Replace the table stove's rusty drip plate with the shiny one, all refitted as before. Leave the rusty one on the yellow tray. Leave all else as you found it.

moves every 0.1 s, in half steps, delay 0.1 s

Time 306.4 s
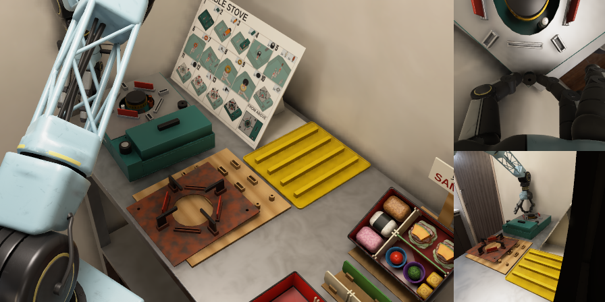C541 R410713552500600499482499402026t500474676i530620661m500524678r470620661e461588465

R498498500500580500500t500507498m500486496e476482497
R500498502500592498500t500507498i500492507m500487496r500492506
R502498502500592498500i500499501r500493505
R500498502500572500500t500503499m500494498r500498501
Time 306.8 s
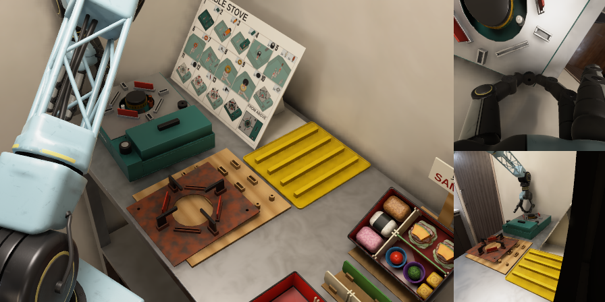C541 R410713552501600499437500422022t500476675i530610669m500521677r470615665e456585464

R500498502500540500500t500499500i500502498m500499500r500504497
R502498500500492500500m500501500
R500498500500444500500t500498500
R502500500500418500500t500498500m500500499
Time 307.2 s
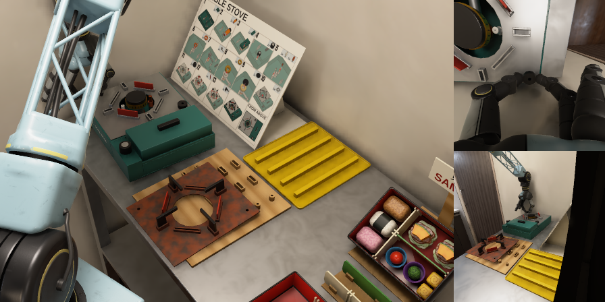C541 R410713552501600499418500443024t500475675i530610669m500522678r470615665e453583464

R500502500500410500500t500498500m500500499
R500500500500410500500t500499501i500514490m500499500r500509493
R500498500502436502500t500503501i500517486m500501501
R502500498500470502500t500502500i500515488m500496499r500505496
